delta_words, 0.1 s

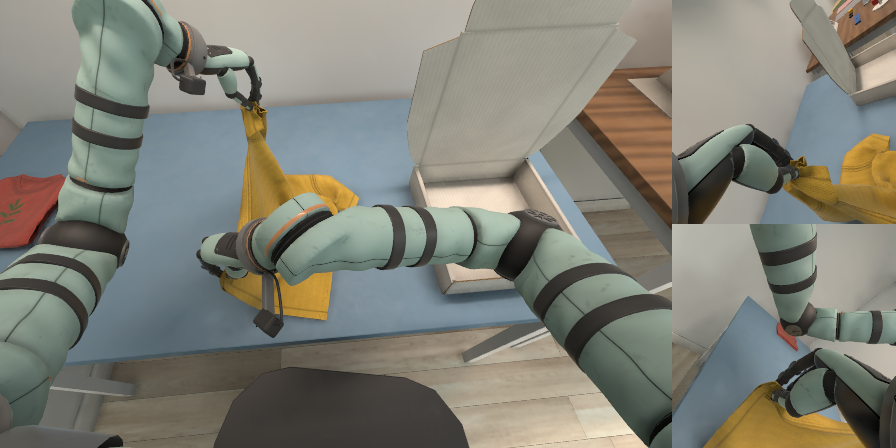R -161 400 180, -19 98 7, -92 -21 33, 0, tips 15 38 102, 19 51 106, 1 48 105. L -152 305 455, 9 99 11, -60 14 -79, 0, tips 16 -36 103, 18 -48 105, 7 -46 104. Base. Head 5 50. Camera 571, -1 83 55, 100 1 0

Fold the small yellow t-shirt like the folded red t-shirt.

R right 0t503531480i497473486m503488494 L right 0t503467478i498525486m497511494 B500500500 E501500
